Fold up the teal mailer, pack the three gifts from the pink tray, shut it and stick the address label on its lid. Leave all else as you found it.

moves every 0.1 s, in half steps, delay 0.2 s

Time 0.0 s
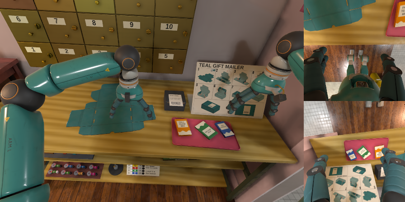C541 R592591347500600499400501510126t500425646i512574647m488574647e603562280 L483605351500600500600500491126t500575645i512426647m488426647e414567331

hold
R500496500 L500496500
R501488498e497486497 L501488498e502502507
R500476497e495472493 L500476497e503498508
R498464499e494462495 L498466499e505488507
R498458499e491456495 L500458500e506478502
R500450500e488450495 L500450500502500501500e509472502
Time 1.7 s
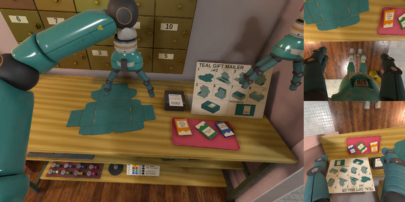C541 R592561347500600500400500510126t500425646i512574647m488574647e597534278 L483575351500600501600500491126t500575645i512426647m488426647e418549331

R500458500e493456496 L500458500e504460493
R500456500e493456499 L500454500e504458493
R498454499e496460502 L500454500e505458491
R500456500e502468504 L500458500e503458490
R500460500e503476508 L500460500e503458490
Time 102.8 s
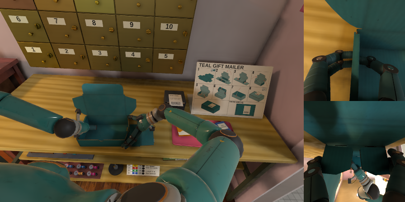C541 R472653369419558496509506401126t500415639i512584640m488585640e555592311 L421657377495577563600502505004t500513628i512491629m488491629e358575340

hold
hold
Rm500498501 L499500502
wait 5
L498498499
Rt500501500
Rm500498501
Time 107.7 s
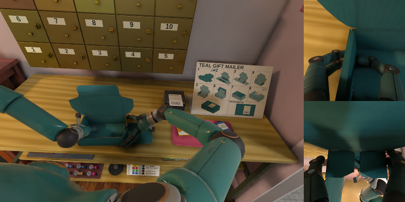C541 R472653370419558500504506400126t500417641i512583641m488583641e555592310 L421657378491566574600504509014t500516628i512483633m488485631e369572344

R548484499i500501500 L501494498488502495500t500501501m500499499
R555480500i500498502 L501494498488502495500i500501500m500501500
R554480499i500497502m500499500 L503494500491502495500i500501500
R543484500m500499500
R531490500 L500500500
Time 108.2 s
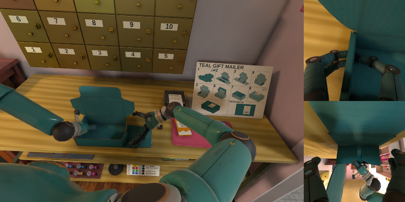C541 R483649370419558501504507400126t500411636i512589637m488589638e560589307 L421655377496573568600500506019t500518629i512482631m488481631e364567343

R517496499
hold
hold
hold
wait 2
R498502499
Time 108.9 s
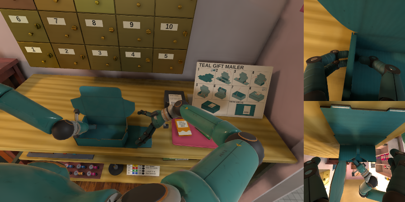C541 R488647370419558500504506400126t500411636i512588638m488588638e563587305 L421655377497574567600500505018t500518629i512483631m488482631e363567343

L498502499
hold
L500502500
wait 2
Rt500502502i500498502m500498502
Rt500506505i500494505m500494505
Rt500511507i500489507m500489507
Rt500512507i500488507m500488507
Ri500491505
hold
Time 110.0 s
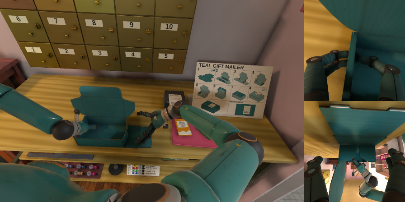C541 R488647369419558500504506400126t500416641i512583642m488583642e563587305 L421655377497574567600500505018t500518629i512483631m488482631e363567343

hold
hold
R503500497498502496500t500504500i500495500m500495500 L499488492492502501500t500498500i500503500m500503500
R505502494494506492500t500512500i500488500m500487500 L499474483484504500500t500498499i500502499m500503499
R508502494492510488500t500512500i500488500m500488500 L495458475479506500500t500494497i500505498m500506498
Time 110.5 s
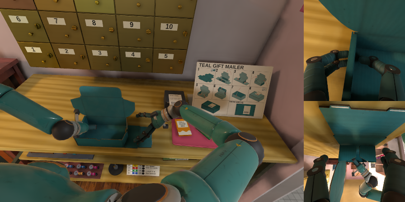C541 R488647369419558500504506400126t500425645i512574647m488574646e562587305 L421655377497574567600500505018t500518629i512483631m488482631e363567343

R509506492490514484500t500510500i500489500m500489500 L495448469472506499500t500491495i500508496m500508496
R511506491487514481500t500507500i500489500m500489500 L496444468469498497500i500506497m500506497e477432490
R511506491487514481500t500506500i500489500m500488500 L500448469467488493500t500503503i500498502m500498502e482442490
R511506491488514480500t500505500i500489500m500489500 L507464480472468487500t500505504i500496503m500497502e494470495
R511504491488514480500t500506500i500489498m500488497 L512484489477452483500t500505503i500496503m500496502e504496501
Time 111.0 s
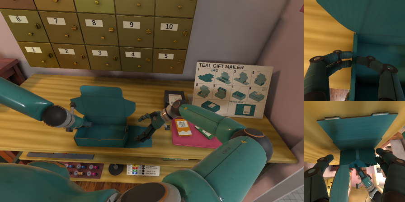C541 R491648368427568503494498400101t500440646i512558647m488558647e565581304 L420644370499587550600499502006t500512626i512489628m488488629e357553341

R509504492489514482500t500507500i500489494m500488493e501466508 L512494495479444485500i500498501m500498501e510508503
R512506492489516482500t500508500i500488489m500487487 L513494498479442485500t500500499m500499500e507510504
R511504493487516481500t500509498i500488486m500489487 L513494498480440483500m500501500e502510501
R511508491487514481500t500509494i500496493m500497493 L512498495480442483500t500499500i500501500e499512502
R509504492488514480500t500509491i500497494m500498496 L514494496480442483500e497510500
